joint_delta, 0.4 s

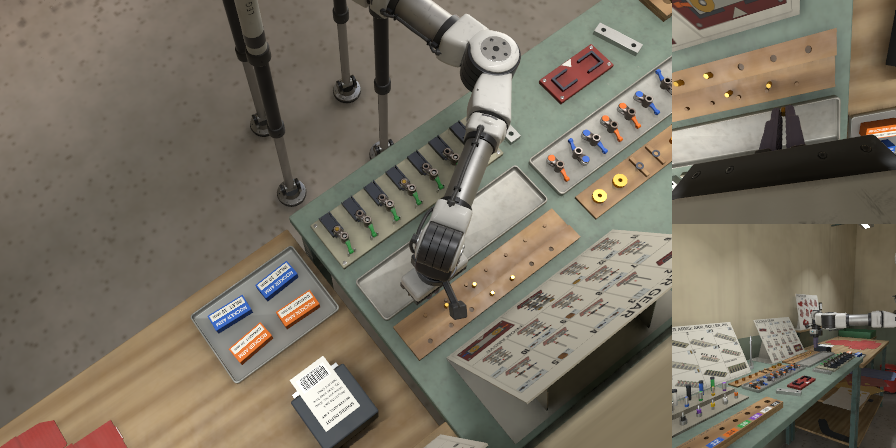R joints -32 86 86 79 -85 -93 -59, 837 -73 918, 0 0 -100, 22 -97 0, 7. Torso joints 668. Base. Camera 1161 -326 2236, -36 10 -93, 40 92 -5

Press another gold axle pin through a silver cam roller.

R421488509743491485336493 B500500500
